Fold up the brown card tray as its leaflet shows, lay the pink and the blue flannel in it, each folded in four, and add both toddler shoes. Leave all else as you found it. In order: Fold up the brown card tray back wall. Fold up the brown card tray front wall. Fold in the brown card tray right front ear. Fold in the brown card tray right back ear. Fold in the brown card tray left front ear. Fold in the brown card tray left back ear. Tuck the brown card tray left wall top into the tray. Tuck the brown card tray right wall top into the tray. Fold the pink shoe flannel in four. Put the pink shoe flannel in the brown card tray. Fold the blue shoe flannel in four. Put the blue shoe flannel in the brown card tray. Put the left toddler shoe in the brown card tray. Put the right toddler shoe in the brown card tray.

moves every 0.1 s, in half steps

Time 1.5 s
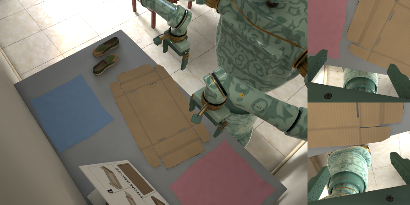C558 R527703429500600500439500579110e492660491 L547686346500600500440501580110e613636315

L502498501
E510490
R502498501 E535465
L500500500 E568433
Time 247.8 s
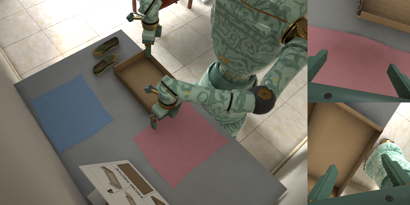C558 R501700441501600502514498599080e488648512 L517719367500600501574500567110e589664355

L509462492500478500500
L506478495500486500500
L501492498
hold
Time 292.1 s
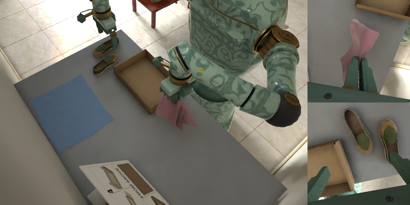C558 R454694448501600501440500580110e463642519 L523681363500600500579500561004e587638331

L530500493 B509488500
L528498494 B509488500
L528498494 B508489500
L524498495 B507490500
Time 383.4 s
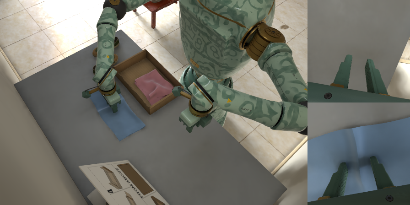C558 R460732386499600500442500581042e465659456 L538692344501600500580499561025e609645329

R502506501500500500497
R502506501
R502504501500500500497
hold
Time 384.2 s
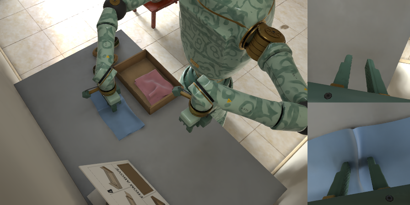C558 R460732386499600500442500581032e465659456 L538692344501600500580499561025e609645329

R502504501500498497497
hold
R500504500500500500497
R501506498
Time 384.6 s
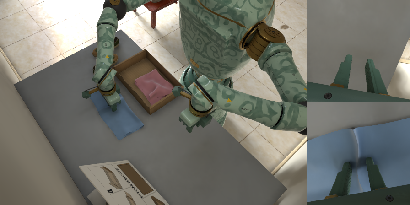C558 R460732386499600500441500581028e466659456 L538692344501600500580499561025e609645329

R503506500500500500497
R502504501
R502504501498500499497
R502506501
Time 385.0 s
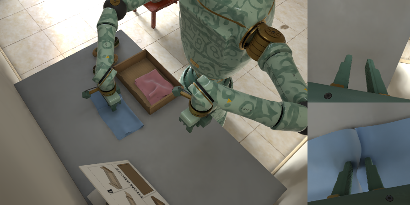C558 R460732386499600500441500581023e465659456 L538692344501600500580499561025e609645329

R502506501500500500497
hold
R502504501501500498497
hold
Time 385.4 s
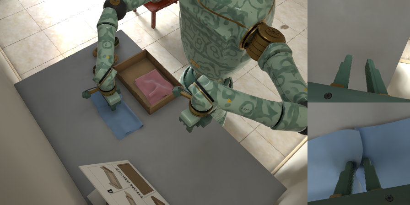C558 R460732386499600500441499581019e466659456 L538692344501600500580499561025e609645329

R502506501498500499497
hold
R502506501500500500497
hold
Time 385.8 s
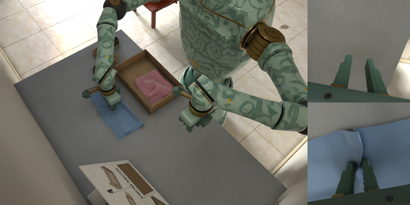C558 R460732386499600500441500581014e465659456 L538691344501600500580499561025e609645329

R503504500500500500497
hold
R502506501500500500497
hold
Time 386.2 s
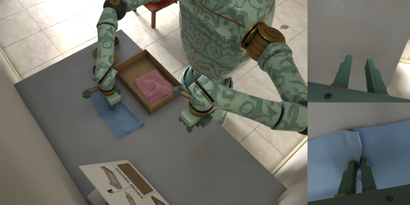C558 R460732386499600500442500581010e465659456 L538692344501600500580499561025e609645329

R502504501500500497497
hold
R500506500500500500500
hold
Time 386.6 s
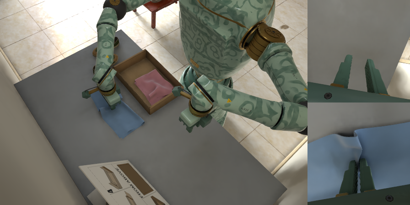C558 R460732386500600500442500581007e465659456 L538692344501600500580499561025e609645329

R502506501500500500497
hold
R502504501
hold
hold
R502506501500500500506
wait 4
R502504501
hold
hold
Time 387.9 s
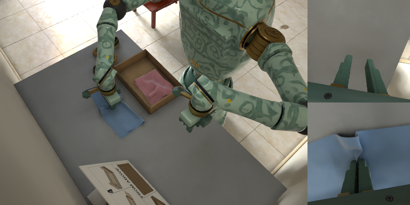C558 R460732386499600499442500581003e465659456 L538691344501600500580499561025e609645329

R502506501
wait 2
R502500501
R502496501501500498500
R500486500
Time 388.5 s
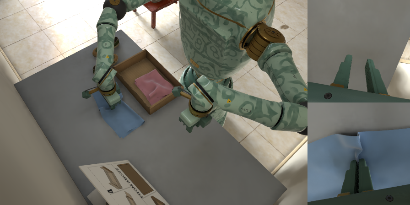C558 R460732386500600500442500581003e465659456 L538692344501600500580499561025e609645329

R500478500501498498500
R502474501
R500474500
R499476502
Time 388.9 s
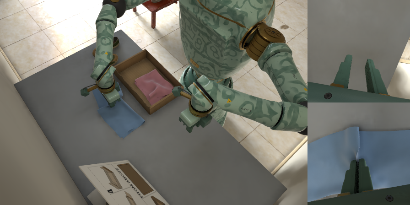C558 R460727386500600500441500581003e465656456 L538692344501600500580499561025e609645329

R499476502
R500474500
R500474500
R502476501
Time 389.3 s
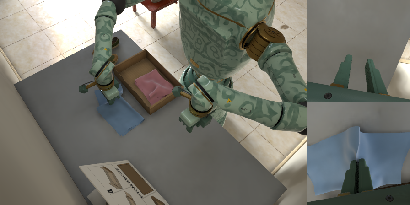C558 R460722386500600500441500581003e465653457 L538692344501600500580499561025e609645329

R500476500
R500476500
R500476500
R499476502
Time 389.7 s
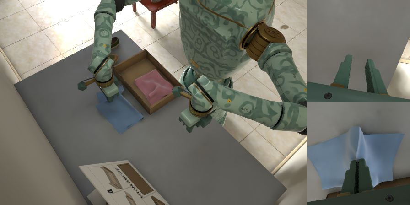C558 R460717386500600500441500581003e465650457 L538692344501600500580499561025e609645329

R499476502
R500480500
R500486500
R500492500
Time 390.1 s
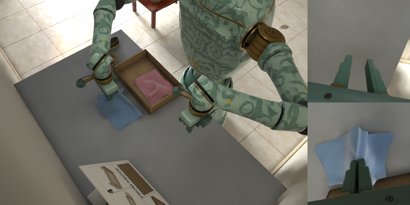C558 R459713386500600500441500581003e465647457 L538692344501600500580499561025e609645329

R502496501
hold
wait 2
R500492500
R500482500
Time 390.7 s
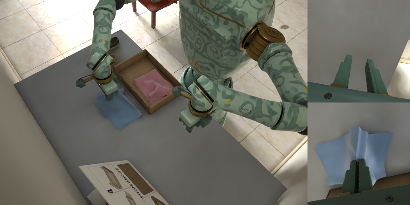C558 R459713386500600500441500581003e465647457 L538692344501600500580499561025e609645329

R502472501
R502466501
R502462501
R502460501
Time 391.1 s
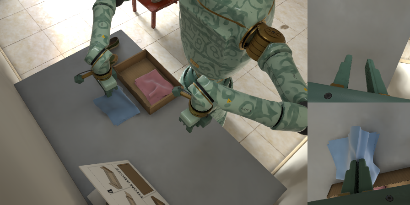C558 R459706385500600500441500581003e466643457 L538692344501600500580499561025e609645329

R502462501
R502462501
R500462503
R500464503500504500500
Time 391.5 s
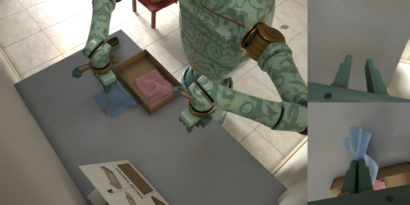C558 R459698386500600500441500581003e467638458 L538692344501600500580499561025e609645329

R498472506500516500500
R497480510500526500500
R495482514501530498500
R496482515501530498500
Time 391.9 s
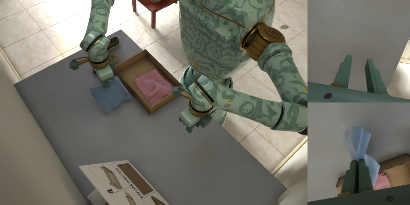C558 R459693387501600500455500589003e466636459 L538692344501600500580499561025e609645329

R496484515500530500500
R496486515500530500500
R496492515500530500500
R499496514500530500500
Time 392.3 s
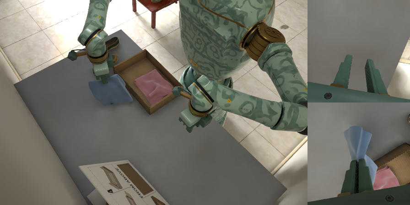C558 R458691390501600500476500597003e464634462 L538692344501600500580499561025e609645329

R501498516500530500500
R499498517500530500500
R499500517500530500500
R498500516500530500500
